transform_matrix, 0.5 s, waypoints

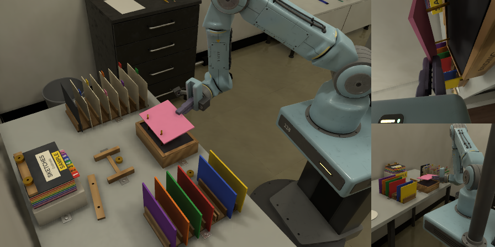R 501 -182 863, 89 43 -13, -13 -3 -99, 3. Base. Camera 806 508 1507, -32 -67 -67, -92 39 5
matrix: 0.428 -0.132 0.894 0.501 -0.903 -0.029 0.428 -0.182 -0.030 -0.991 -0.132 0.863; gripper: 0.003
base: 0.000 0.000 0.000

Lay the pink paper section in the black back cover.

matrix: 0.427 -0.132 0.894 0.500 -0.904 -0.029 0.428 -0.181 -0.030 -0.991 -0.132 0.825; gripper: 0.000
